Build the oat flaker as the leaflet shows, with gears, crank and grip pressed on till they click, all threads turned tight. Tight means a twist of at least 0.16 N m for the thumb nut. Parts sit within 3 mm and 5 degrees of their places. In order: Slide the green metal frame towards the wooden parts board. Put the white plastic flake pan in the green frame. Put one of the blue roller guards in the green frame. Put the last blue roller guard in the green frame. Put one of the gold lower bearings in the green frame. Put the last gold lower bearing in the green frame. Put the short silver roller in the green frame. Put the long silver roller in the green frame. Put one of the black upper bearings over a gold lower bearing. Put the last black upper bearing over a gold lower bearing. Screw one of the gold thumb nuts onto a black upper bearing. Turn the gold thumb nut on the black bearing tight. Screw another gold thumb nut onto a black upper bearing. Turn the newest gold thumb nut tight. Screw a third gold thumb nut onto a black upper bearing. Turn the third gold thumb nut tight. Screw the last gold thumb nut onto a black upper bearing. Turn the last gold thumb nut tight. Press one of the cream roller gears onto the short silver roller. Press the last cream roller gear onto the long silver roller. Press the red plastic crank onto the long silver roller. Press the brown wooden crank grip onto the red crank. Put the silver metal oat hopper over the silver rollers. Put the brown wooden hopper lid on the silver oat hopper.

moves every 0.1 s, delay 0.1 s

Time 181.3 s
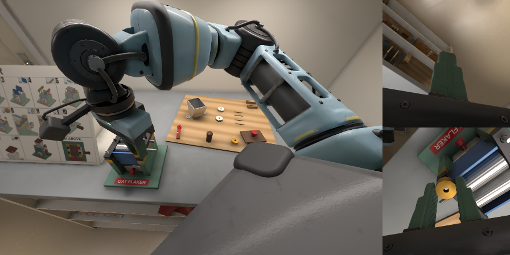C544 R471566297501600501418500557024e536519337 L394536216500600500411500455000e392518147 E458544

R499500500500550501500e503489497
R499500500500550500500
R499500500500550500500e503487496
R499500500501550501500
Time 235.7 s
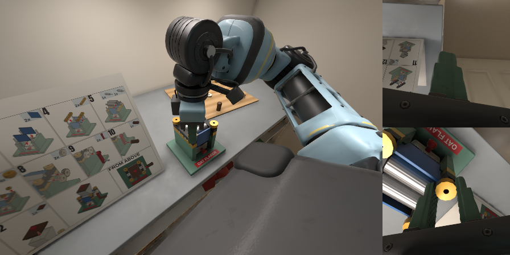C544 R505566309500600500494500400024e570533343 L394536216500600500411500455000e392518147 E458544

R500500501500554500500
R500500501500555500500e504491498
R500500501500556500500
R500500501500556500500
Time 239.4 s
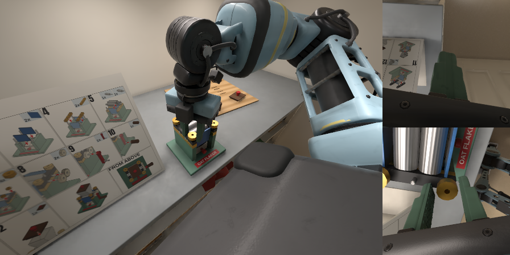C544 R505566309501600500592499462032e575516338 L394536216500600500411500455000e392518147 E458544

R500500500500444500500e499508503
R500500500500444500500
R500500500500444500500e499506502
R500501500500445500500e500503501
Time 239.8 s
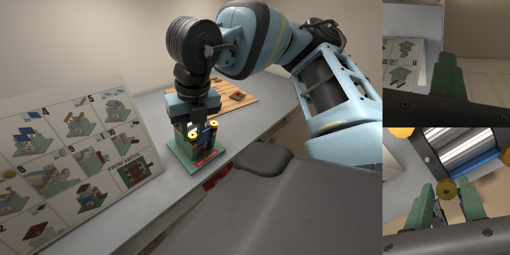C544 R505566309500600500589499545032e574520340 L394536216500600500411500455000e392518147 E458544

R500500500500447500500
R500500500500447500500e499504501
R500500500500446500500
R500500500500445500500
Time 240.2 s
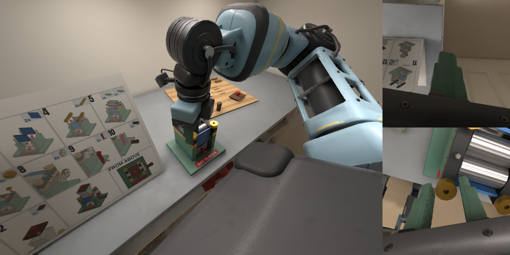C544 R505566309500600500527500596032e574521340 L394536216500600500411500455000e392518147 E458544

R500500500500444500500e498507502
R500500500500444499500
R500500500500444499500e498505502
R500500500499444500500
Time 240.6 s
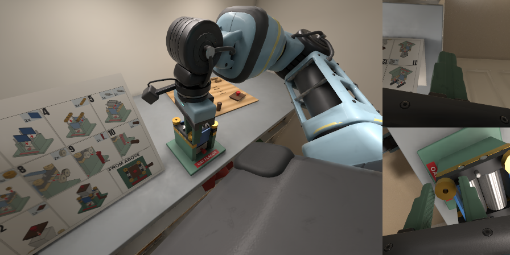C544 R505566309500600501446500584032e573525341 L394536216500600500411500455000e392518147 E458544

R500500500499444500500
R500501500500444500500e499507502
R500500500500443500500
R500500500500443500500
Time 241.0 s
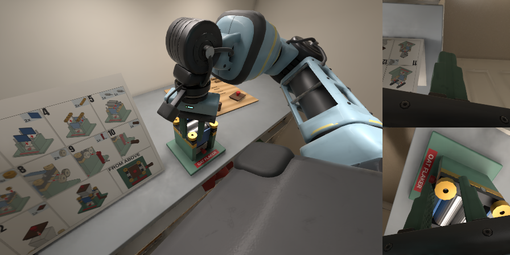C544 R504566309500600500401500515032e572528342 L394536216500600500411500455000e392518147 E458544

R500500500500444500500e496506501
R500500500500444500500
R500500500500443500500
R500501500500443499500e497507502
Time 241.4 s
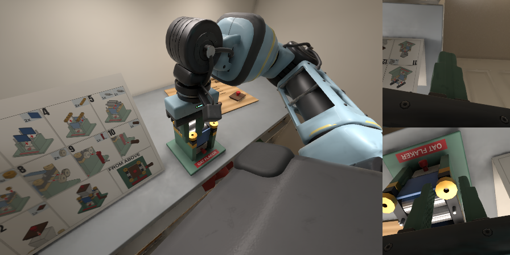C544 R505566309500600500424500435032e571531343 L394536216500600500411500455000e392518147 E458544

R500500500500443499500
R500500500500451500468
R500501500500472500500e500502501
hold
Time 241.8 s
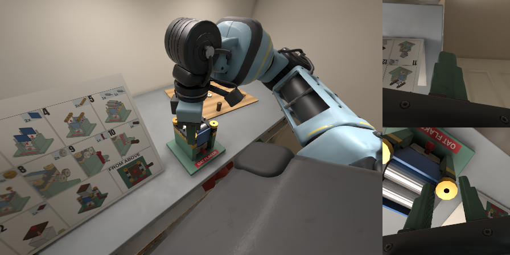C544 R504566309501600500496500400030e569535344 L394536216500600500411500455000e392518147 E458544

hold
R500500501500507500500
R500500501500528500500
R500500501501548500500
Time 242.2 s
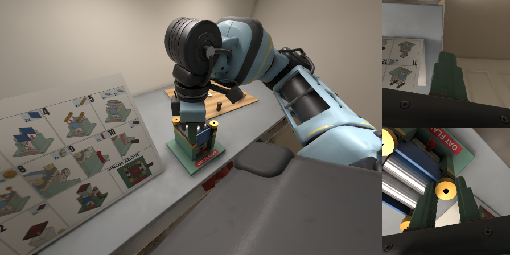C544 R504566309501600500499500400025e570534344 L394536216500600500411500455000e392518147 E458544

R500500500501555500500e504492499
R500500500500557500500
R500500500500556500500e505490498
R500500500501556500500
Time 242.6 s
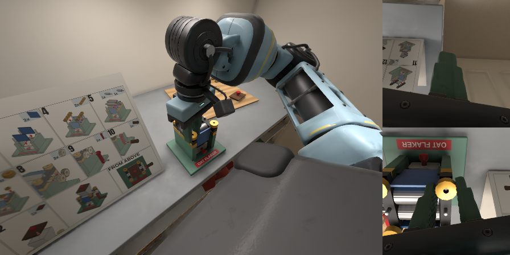C544 R505566309501600500429500429025e571531343 L394536216500600500411500455000e392518147 E458544

R500500500501556500500
R500500500500556500500
R500500500500556500500e503492498
R500500500500556500500
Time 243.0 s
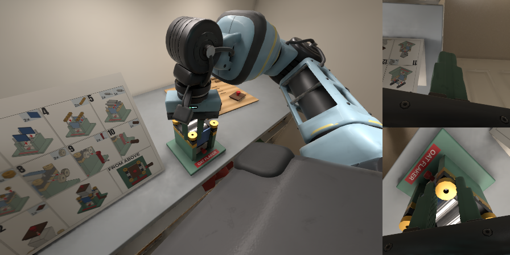C544 R505566309500600500400500506025e572528342 L394536216500600500411500455000e392518147 E458544

R500500500500556500500
R500500500500557500500e502490497
R499500500500557500500
R499500500500556500500
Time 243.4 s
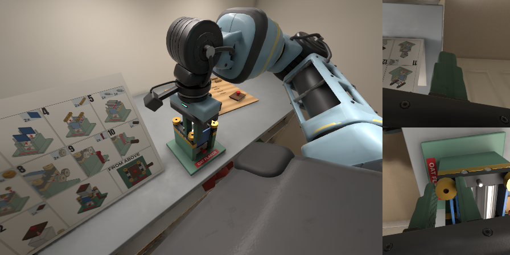C544 R505566309500600500439500579024e573525341 L394536216500600500411500455000e392518147 E458544

R499500501500556500500
R499500501500556500500e502491497
R499500501501556500500
R499500501501556500500
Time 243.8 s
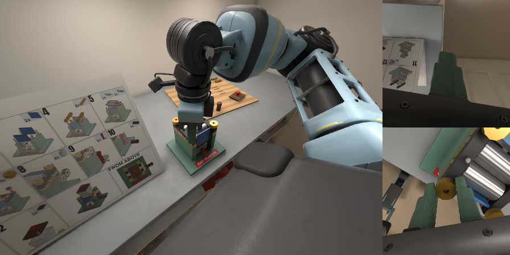C544 R505566309500600500519500598024e574522341 L394536216500600500411500455000e392518147 E458544

R499500501500556500500e502491497
R499499501501556500500
R499499501501556500500
R499499501501556500500
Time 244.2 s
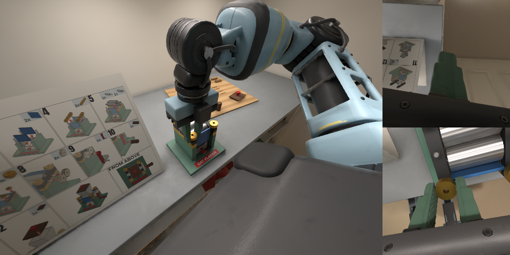C544 R505566309501600500587500550024e575518339 L394536216500600500411500455000e392518147 E458544

R500499501501557500500e503491497
R500499501501556500500
R500499501501556500500e501490496
R500499501500549500500
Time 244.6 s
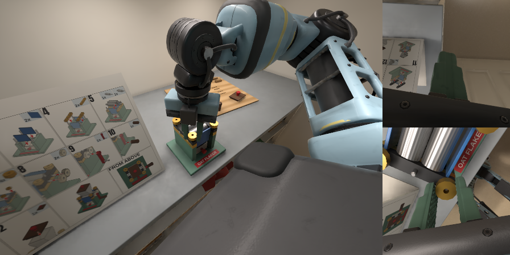C544 R505566309501600500595499468024e576515338 L394536216500600500411500455000e392518147 E458544

R500499501500527500500
R500499501501509500500
hold
hold
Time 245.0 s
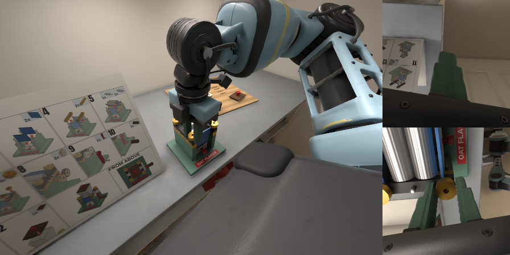C544 R505566309501600500570500429024e576513337 L394536216500600500411500455000e392518147 E458544

R500499501500499500510
R500499501500499500508
hold
hold
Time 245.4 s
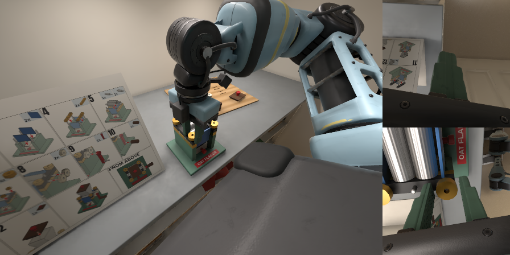C544 R505566309501600500570500429032e576513337 L394536216500600500411500455000e392518147 E458544

R500500500500493500500
R500500500500472500500
R500500500500452500500e499505502
R500501500500444500500
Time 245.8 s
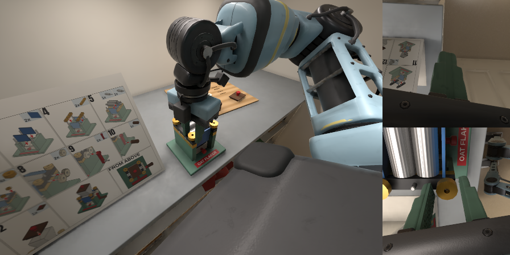C544 R505566309500600500582500443032e576514338 L394536216500600500411500455000e392518147 E458544

R500500500500444500500
R500500500500444500500e498508503
R500500500500444500500
R500500500500444500500e499506502
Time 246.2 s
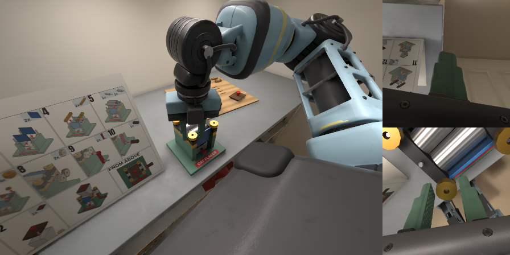C544 R505566309500600500597500524032e575517339 L394536216500600500411500455000e392518147 E458544

R500500500500444500500
R500500500500444500500
R500500500500444500500e498506502
R500500500500444500500
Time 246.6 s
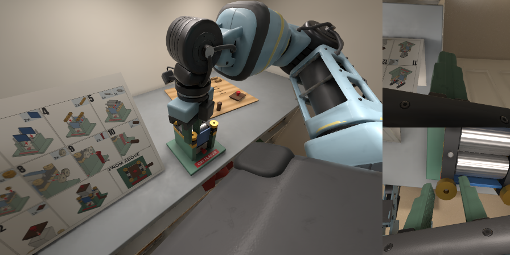C544 R505566309500600500546500589032e574521340 L394536216500600500411500455000e392518147 E458544

R500500500500444500500
R500501500500443500500e498508502
R500500500500443500500
R500500500500444500500e499507502
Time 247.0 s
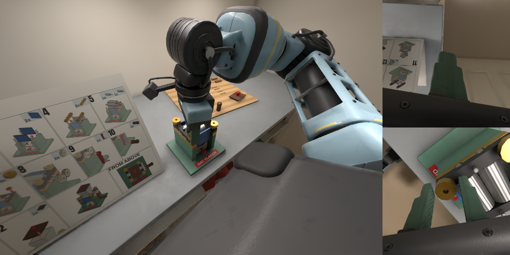C544 R505566309500600500463500593032e573524341 L394536216500600500411500455000e392518147 E458544

R500500500500452499468
R500500500500472499500
R500500500500491500500
hold
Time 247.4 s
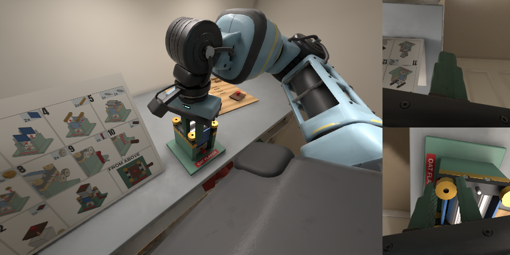C544 R505566309501600500414500550025e572527342 L394536216500600500411500455000e392518147 E458544

R500500500500508500500
R500500500500529500500e501493498
R500500500500548500500
R499500500500556501500
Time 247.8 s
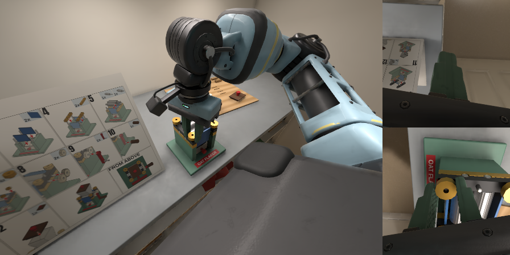C544 R505566309501600500424500565025e573525342 L394536216500600500411500455000e392518147 E458544

R499500500500557501500e504493498
R499500501500557500500
R499500501500557500500
R499500501501558501500e503491497
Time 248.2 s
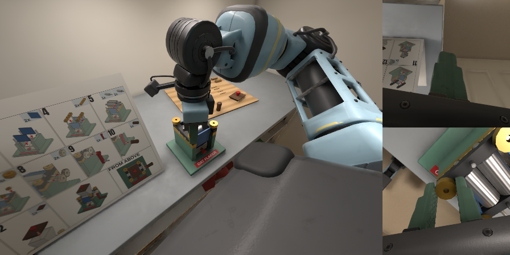C544 R505566309501600500499500600025e574523341 L394536216500600500411500455000e392518147 E458544

R499500501501558500500
R499500501501558500500
R499500501501558500500e502491497
R499500501501557500500
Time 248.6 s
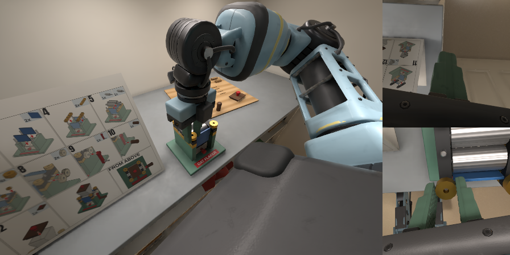C544 R505567309500600500576500564025e574520340 L394536216500600500411500455000e392518147 E458544

R500500501501550500500
R500500501501529500500
hold
hold
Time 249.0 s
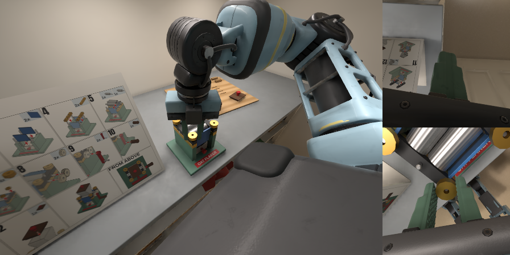C544 R505566309500600500600500503025e575517339 L394536216500600500411500455000e392518147 E458544

hold
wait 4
R501500500500515500500e502495498
R501500500500527500500
R500500500500520500500
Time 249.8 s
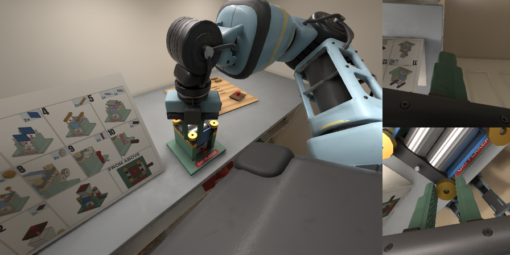C544 R505566309500600500600500493025e576516338 L394536216500600500411500455000e392518147 E458544

hold
hold
R500500500500501500500
R500500500500503500500
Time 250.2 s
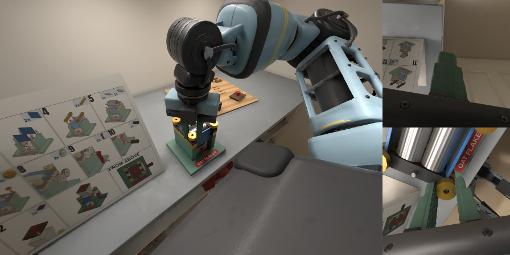C544 R505566309500600500597500476023e576515338 L394536216500600500411500455000e392518147 E458544

R500500500500515500500
R500500500500526500500
R500500500500520500500
hold
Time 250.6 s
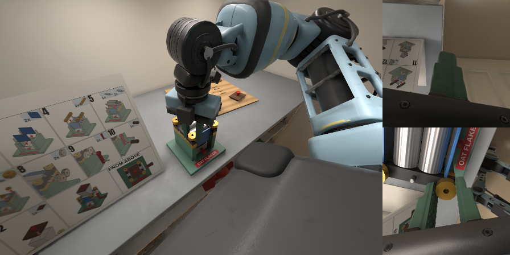C544 R505566309500600500589500455024e576515338 L394536216500600500411500455000e392518147 E458544

R500500500500503500500
hold
R500500500500502500510
hold
hold
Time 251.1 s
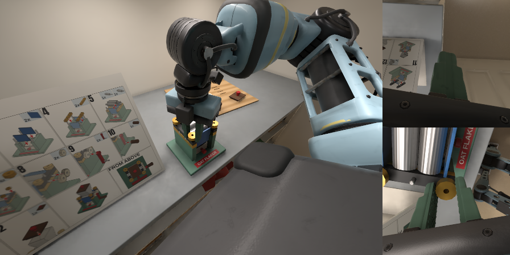C544 R505566309500600500588500452027e576515338 L394536216500600500411500455000e392518147 E458544

hold
hold
hold
R501489502500499500500
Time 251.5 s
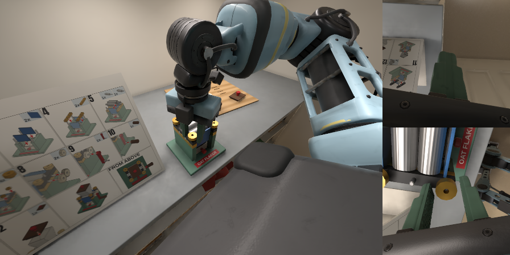C544 R505566309500600500587500451034e576515338 L394536216500600500411500455000e392518147 E458544

R502479507501497501500
R504474520502493503500e512505499
R506476535503488505510
R509489549504484506500
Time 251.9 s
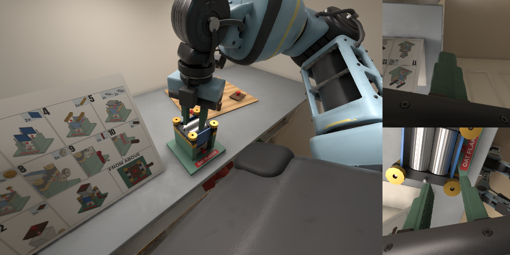C544 R506557316497600502591504458034e579515338 L394536216500600500411500455000e392518147 E458544

R511504556505480507500
R511511559507478507500
R511513561509476508500
R511513562511474508500
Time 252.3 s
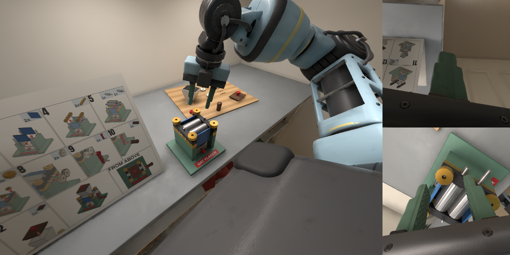C544 R510558340485599508598516489044e591525336 L394536216500600500411500455000e392518147 E458544

R511513561512474508500
R511513561513474508500e520513491
R510513560515474507500
R510512561516474507500
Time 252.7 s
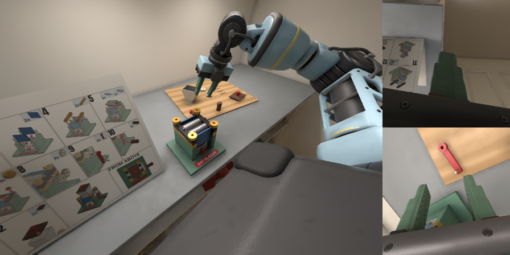C544 R515564367468594515592526530044e601532333 L394536216500600500411500455000e392518147 E458544

R510512561517475506500
R510512561518476506500
R509512560517478505500
R509512560517480504500
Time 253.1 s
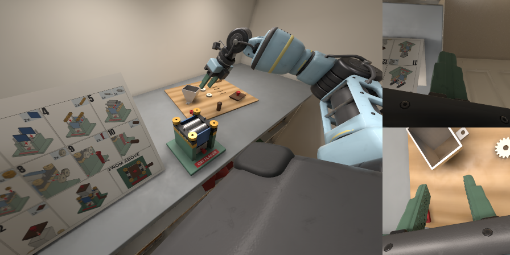C544 R520569393453585523571521567044e604537332 L394536216500600500411500455000e392518147 E458544

R509512559517481504500
R509513555515484504500e479502512
R507514548513488503500
R505512536510492502500
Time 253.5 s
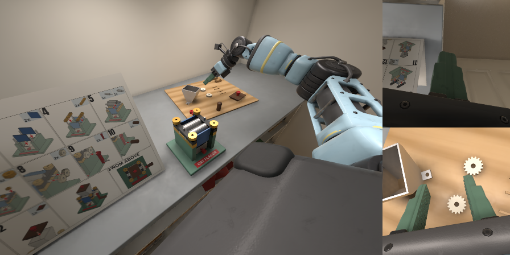C544 R524574418442577527550507587044e596538336 L394536216500600500411500455000e392518147 E458544

R503510523506495501500
R500505511
R499501504
hold
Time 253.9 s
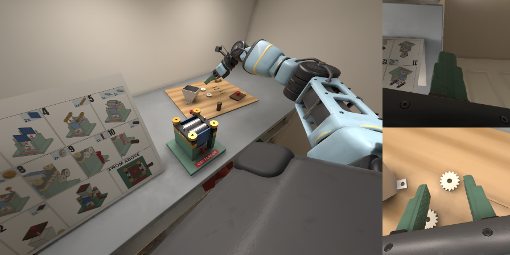C544 R525578427439574529544501590044e588540339 L394536216500600500411500455000e392518147 E458544

hold
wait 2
R496509502
R491518504
R488524505
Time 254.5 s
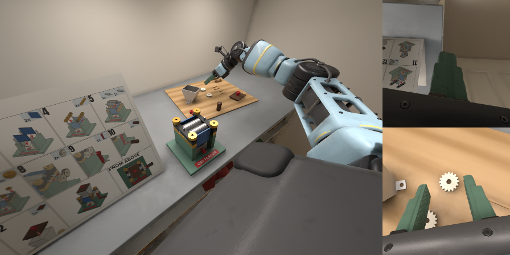C544 R525579427439574529544501590044e587541340 L394536216500600500411500455000e392518147 E458544

R488525506
R490521505
R494514503
R498506501
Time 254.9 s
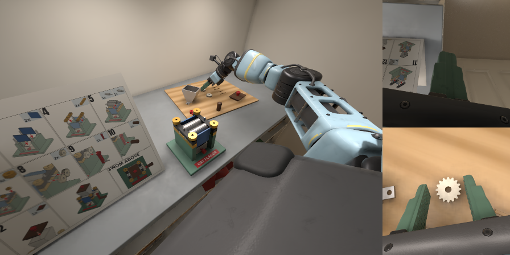C544 R520589429439574529544501590044e581545342 L394536216500600500411500455000e392518147 E458544

hold
R500500500
R500500500500500500460
R500500500500500500460
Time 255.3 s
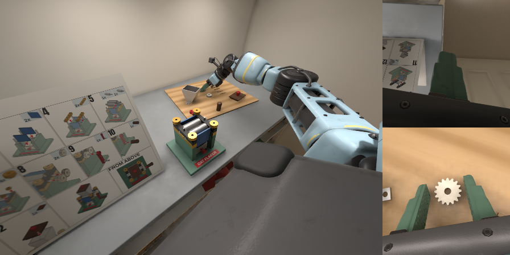C544 R519591430439574529544501590044e580546342 L394536216500600500411500455000e392518147 E458544

R500500500500500500460
R500500500500500500471
hold
hold
R500489498499501501500 L508496508501500499500
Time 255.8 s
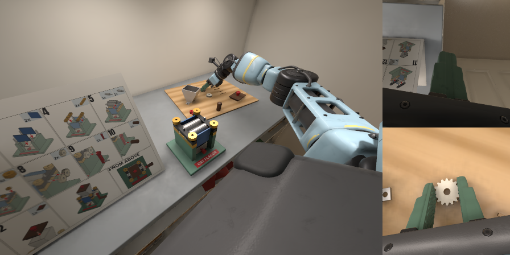C544 R519591430439574529544501590028e580546342 L394536216500600500411500455000e392518147 E458544

R500477496497502502500 L517494517501499498500e496494516
R501465490493506506500 L527499527502499497500e492497526
R501458481488510511500 L534506535503499496500
R502460466483513514500 L539513539503498495500
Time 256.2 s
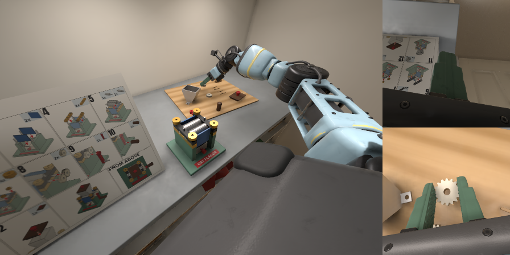C544 R519579426436572528550511586028e584542341 L403535225503600503411504454000e390516154 E458544

R502469453478515516500 L541518540504498494500
R502483444474516518500 L542520541505498493500
R501494439472516519500 L541520541505497493500e499493531
R501500437469516519500 L541521541505497493500
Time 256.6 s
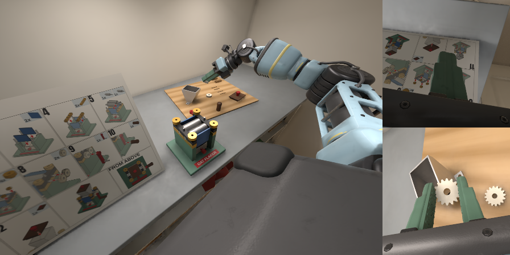C544 R520568405425563521560550562028e603540333 L421543243512599509414515452000e388514168 E458544

R502501437467515519500 L542520541505497493500
R502500437467513517500 L541520542506498492500
R502500437467512516500 L541520542506498492500e503500538
R502500437467510515500e529507465 L541520542506497492500e506500540
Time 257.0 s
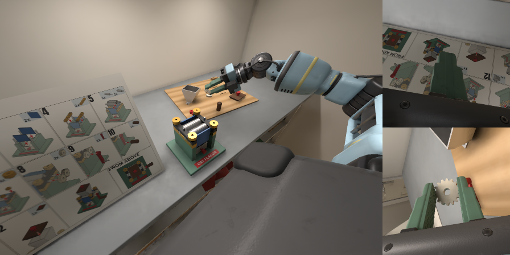C544 R521568377414549512550585516028e621543318 L439552261522596516418527450000e388512184 E458544

R503501438468508513500 L541520542505497492500e507503541
R502504442472506511500 L541520542505498492500e509507543
R502508450478504508500 L540520542505498492500e511508542
R502509463484503505500 L541520542505497492500e515508543
